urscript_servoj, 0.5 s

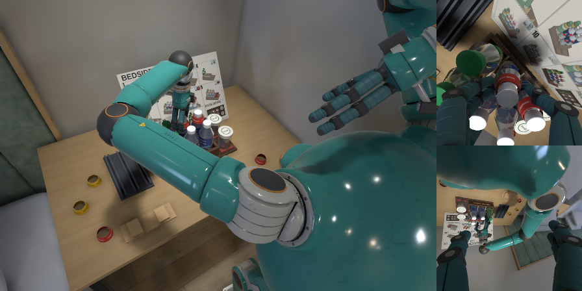R joints 139 28 -28 123 109 -97 21, 107 92 525, 33 54 -78, -59 76 28, 126, tips 0 -75 146, 12 74 147, -12 74 147. L joints 86 58 -69 88 -90 88 12, 527 221 156, 1 -1 -100, 81 -58 1, 50, tips 0 35 145, 12 -33 147, -12 -33 147. Torso joints 472. Base. Camera -110 411 775, 58 -32 -75, -39 -92 9
servoj([2.4265, 0.4803, -0.4970, 2.1432, 1.8981, -1.6884, 0.3636]) # right
rq_move(0) # right
set_thumb([0.000, -0.075, 0.146]) # right
set_index([0.012, 0.074, 0.147]) # right
set_middle([-0.012, 0.074, 0.147]) # right
servoj([1.4943, 1.0196, -1.1962, 1.5379, -1.5783, 1.5339, 0.2125]) # left
rq_move(153) # left
set_thumb([0.000, 0.035, 0.145]) # left
set_index([0.012, -0.033, 0.147]) # left
set_middle([-0.012, -0.033, 0.147]) # left
set_torso([0.472])
set_base([0.000, 0.000, 0.0000])

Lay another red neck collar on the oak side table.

servoj([2.4257, 0.4805, -0.4971, 2.1435, 1.8979, -1.6883, 0.3632]) # right
rq_move(208) # left
set_thumb([0.000, 0.024, 0.144]) # left
set_index([0.012, -0.024, 0.146]) # left
set_middle([-0.012, -0.023, 0.146]) # left
set_base([0.000, 0.000, -0.0001])
